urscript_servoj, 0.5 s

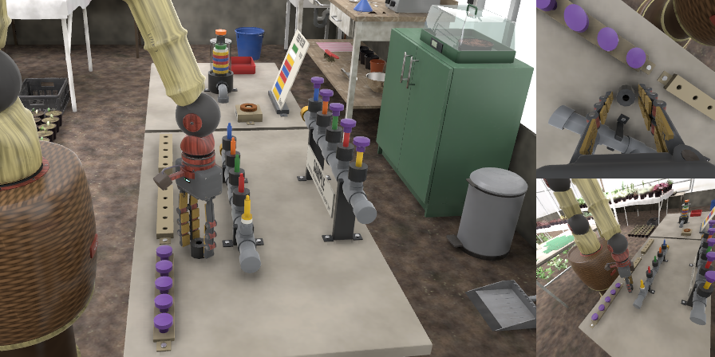R joints 11 5 45 108 0 23 -51, 437 -81 31, -1 0 -100, -64 77 1, 52. Torso joints 249. Camera 504 -1079 697, 6 89 -46, 100 -5 4
servoj([0.1997, 0.0843, 0.7805, 1.8813, 0.0039, 0.4011, -0.8959])
rq_move(155)
set_torso([0.249])

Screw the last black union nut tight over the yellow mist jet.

servoj([0.1996, 0.0882, 0.7837, 1.8795, 0.0039, 0.3942, -0.8957])
rq_move(201)
